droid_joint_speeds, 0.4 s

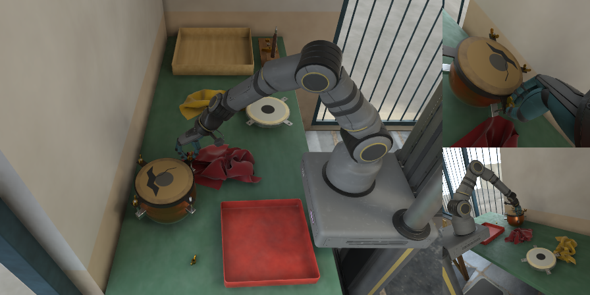R joints -5 31 -26 110 82 22 -88, 532 -100 161, 0 1 -100, 100 2 0, 15, tips 11 25 104, 18 52 105, 3 54 105. Torso joints 586. Base. Camera 418 604 945, 1 -69 -73, -100 -1 0

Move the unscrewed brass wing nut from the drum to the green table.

[-0.24, 0.02, -0.15, 0.04, -0.20, -0.25, 0.67, 0.81, 0.002, -0.003, 0.003, 0.000, 0.000, 0.000, 0.000, 0.000, 0.000, 0.000, 0.000, 0.000, 0.000]
